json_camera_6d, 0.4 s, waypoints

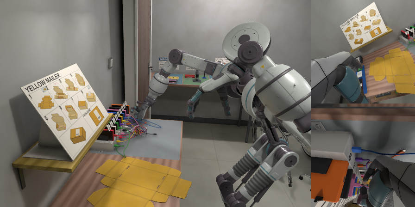R -187 81 1858, -58 -6 -81, 6 99 -11, 6, tips 24 39 133, 26 78 136, 9 54 93. L 204 35 915, -2 94 35, 100 -2 10, 119, tips 21 14 152, 30 -130 154, 6 -130 154. Base. Camera 825, 2 -94 -35
{"right": {"position": [-0.187, 0.081, 1.858], "rotation": [-0.813, 0.117, 0.570, 0.063, 0.992, -0.114], "gripper": 0.006, "thumb": [0.024, 0.039, 0.133], "index": [0.026, 0.078, 0.136], "middle": [0.009, 0.054, 0.093]}, "left": {"position": [0.204, 0.035, 0.915], "rotation": [-0.097, -0.346, 0.933, 0.995, -0.016, 0.098], "gripper": 0.119, "thumb": [0.021, 0.014, 0.152], "index": [0.030, -0.130, 0.154], "middle": [0.006, -0.130, 0.154]}, "base": [0.000, 0.000, 0.000]}

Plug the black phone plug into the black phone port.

{"right": {"position": [-0.171, 0.053, 1.859], "rotation": [-0.603, -0.012, 0.798, 0.092, 0.992, 0.084], "gripper": 0.007, "thumb": [0.025, 0.039, 0.133], "index": [0.026, 0.078, 0.136], "middle": [0.009, 0.054, 0.093]}, "left": {"position": [0.204, 0.035, 0.915], "rotation": [-0.097, -0.346, 0.933, 0.995, -0.016, 0.098], "gripper": 0.119, "thumb": [0.021, 0.014, 0.152], "index": [0.030, -0.130, 0.154], "middle": [0.006, -0.130, 0.154]}, "base": [0.000, 0.000, 0.000]}
